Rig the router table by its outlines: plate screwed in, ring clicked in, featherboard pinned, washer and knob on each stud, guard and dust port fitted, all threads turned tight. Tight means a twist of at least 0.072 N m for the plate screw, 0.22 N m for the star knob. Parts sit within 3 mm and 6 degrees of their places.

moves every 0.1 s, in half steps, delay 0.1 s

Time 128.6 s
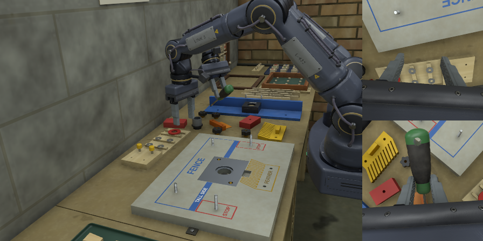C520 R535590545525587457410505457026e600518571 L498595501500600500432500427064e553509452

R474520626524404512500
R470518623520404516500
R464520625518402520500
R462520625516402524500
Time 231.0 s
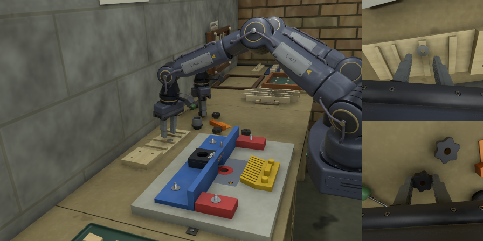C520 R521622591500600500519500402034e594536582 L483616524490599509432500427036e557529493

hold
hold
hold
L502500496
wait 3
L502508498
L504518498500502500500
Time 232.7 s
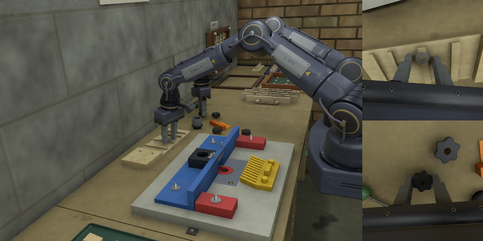C520 R521622591500600500519500402034e594536582 L483622524490599509431500427036e557531493

hold
L502498498
hold
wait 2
L502484498
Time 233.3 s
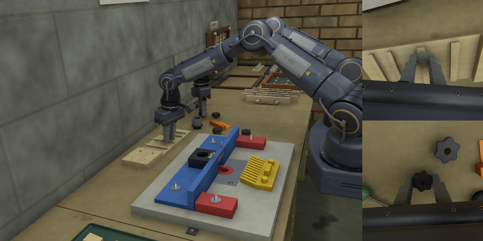C520 R521622591500600500519500402034e594536582 L484622524490599509431500427021e557531493

L504466498
L520450490
L542444481
L569448471
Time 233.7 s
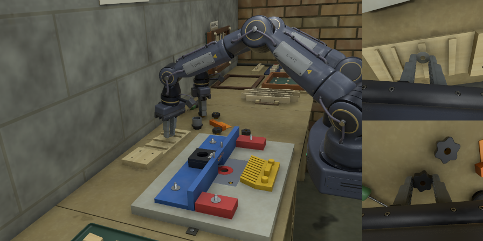C520 R521622591500600500519500402034e594536582 L485616523490599509431500427021e559526492

L591460464e570430483
L601470460
L605476458
L603480458
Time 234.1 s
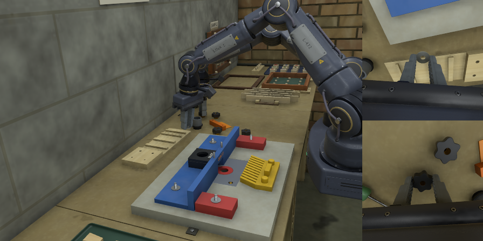C520 R521622591500600500519500402034e594536582 L503606516489599510431500427021e574510487

L607482458e575448461
L605486458e573456461
L603488458e571462455
L605490456e571466449
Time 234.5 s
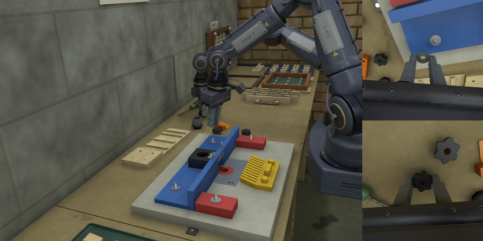C520 R521622591500600500519500402034e594536582 L525603507489599510431500427021e591498477

L603496458e567472449
L591508464e553482459
L566520473
L536526485
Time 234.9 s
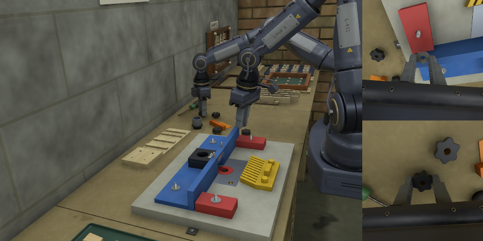C520 R521622590500600500519500402034e594537582 L547603498489599509431500427021e605492466

L514526494
L504516496
L502504498
hold
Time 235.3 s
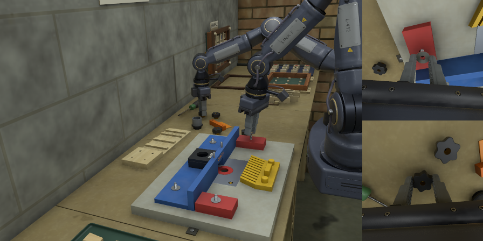C520 R521622591500600500519500402034e594537582 L552608496490599509431500427021e605492466

hold
L500502500500498500500
L500506502
L500508502
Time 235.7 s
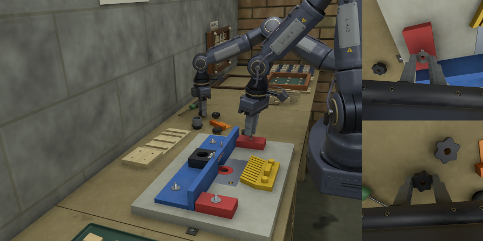C520 R521622591500600500519500402034e594536582 L552608496490599509432500427021e605492466

L500508500
L502514498
L502520498
L502514498
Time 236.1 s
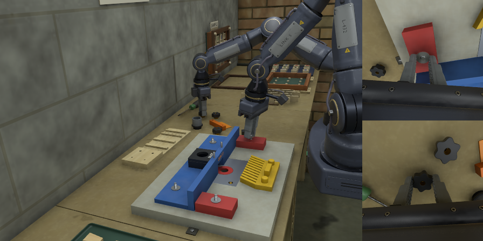C520 R521622591500600500519500402034e594536582 L552611496490599509432500427021e603493468

hold
hold
L502498498500500500510
hold
hold
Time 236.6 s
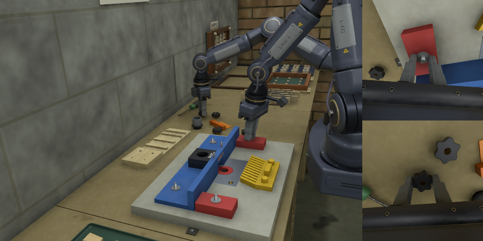C520 R521622591500600500519500402034e594536582 L552612496490599509432500427021e602493469

hold
L500496498
L500482498
L500466500502500500519
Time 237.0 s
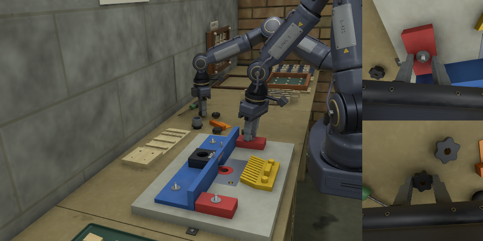C520 R521622591500600500519500402034e594536582 L552612496490599509432500427031e602493469

L498452508500504500500
L490446522498508498500
L475464550496516496500e491510528
L461486577494526496500e465524563
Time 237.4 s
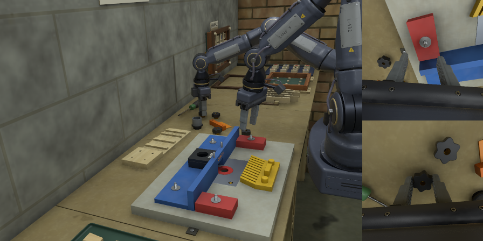C520 R521622590500600500519500402034e594537582 L550602500491599509429500430050e606492465

L452506595494534494500e447538581
L450518597494534494500
L448524599492536496500
L450530597492534496500
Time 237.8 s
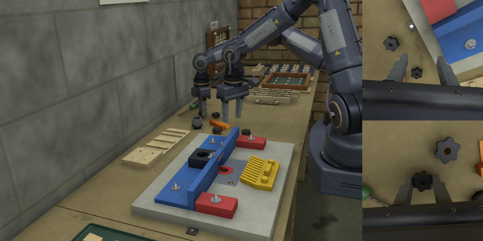C520 R521622591500600500519500402034e594536582 L539604521497600504414500449050e597499481

L456538583494530496500
L465546569496526498500
L479544540
L492534514500504500500
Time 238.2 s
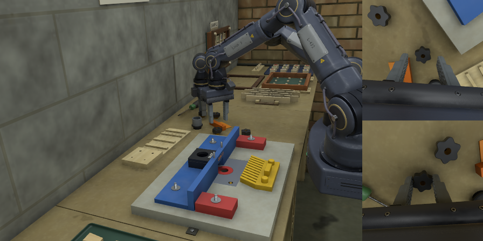C520 R521622591500600500519500402034e594536582 L531613539500600499405500468050e585513496

L500518502502502500500
hold
hold
L500498496
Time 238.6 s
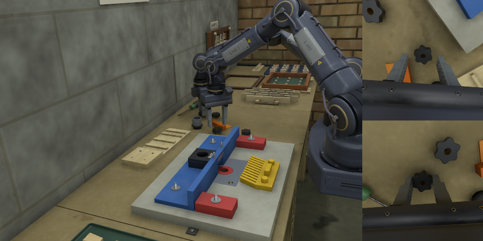C520 R521622591500600500519500402034e594536582 L530616540500600500405500469050e583516498

hold
hold
L500510498
L500522496
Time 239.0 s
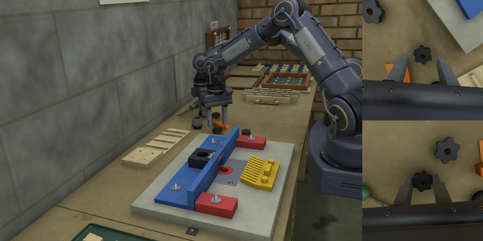C520 R521622591500600500519500402034e594536582 L530616539500600500405500469050e583516498

L502528496
L502524498e498516514
L502514498
hold
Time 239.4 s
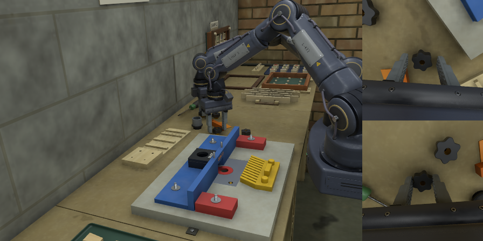C520 R521622591500600500519500402034e594536582 L530622539500600500405500469050e582518500

hold
L500498498500500500460
L500498498500500500460
L500498498500500500460
L502498498
hold
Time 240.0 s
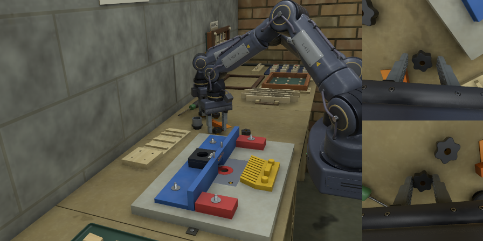C520 R521622591500600500519500402034e594536582 L530622539500600500405500469050e582519500

L502498498500500500461
hold
hold
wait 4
L500482498
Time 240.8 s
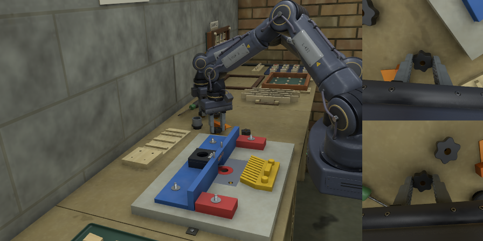C520 R521622591500600500519500402034e594536582 L530622539500600500405500469034e582519500

L498464494500496502500
L492446476500480502500
L485438454500456500500
L475446426500428498500
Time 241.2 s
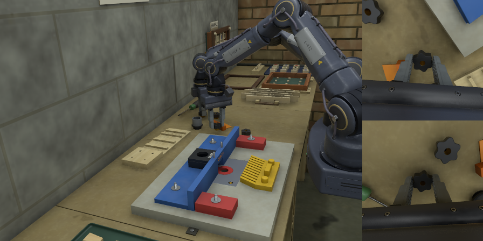C520 R521622591500600500519500402034e594536582 L529615537499600500407499463034e584515498

L468460403500406500500e508476478
L462474395500398500500e504484484
L462480393500396500500e496492488
L462484395500398500500e492498492
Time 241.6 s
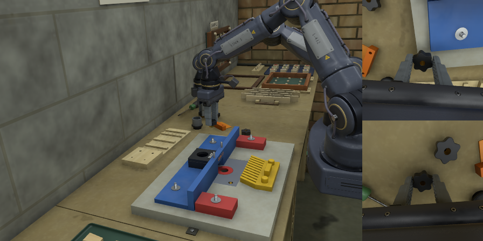C520 R521622591500600500519500402034e594536582 L522606519500600500449500414034e585509492

L462486395500396500500e486502496
L462488393498394500500e478506498
L462490393498394500500e472510499
L464490393500396500500e466516501
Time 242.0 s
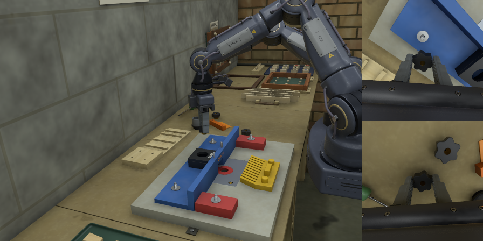C520 R521622591500600500519500402034e594536582 L513603496500600500525500403034e583509490

L464492393500396500500
L464492397500398500500
L462492393498394500500
L462494397498396500500e442534495
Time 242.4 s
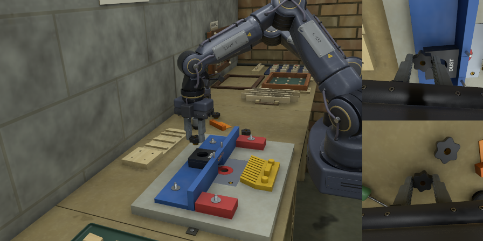C520 R521622591500600500519500402034e594536582 L504601473501600501587500451034e574512489

L464496395500396502500e436538491
L462498393500394502500e432540481
L464502397500398500500e430540473
L468510405500406500500e433542469
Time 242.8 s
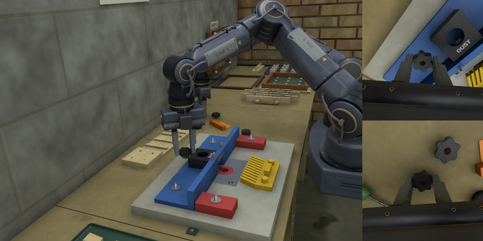C520 R521622591500600500519500402034e594536582 L495601450500600500596500528034e561519487

L471520417498418500500e441542471
L483526452498450502500e460534481
L494526480500480502500e480522494
L502516494
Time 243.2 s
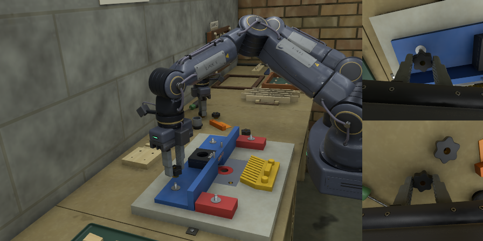C520 R521622590500600500519500402034e594536582 L489605434500600500565500576034e549528481

L502504500
hold
hold
hold
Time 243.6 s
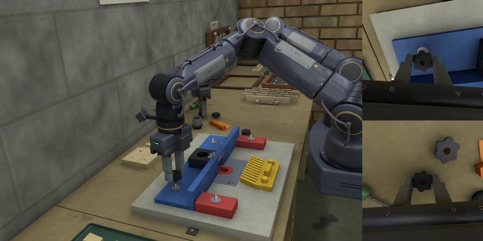C520 R521622590500600500519500402034e594536582 L489607433500600500563500578034e548529481

hold
hold
L502498502
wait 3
L502504500500498500500
L502508500
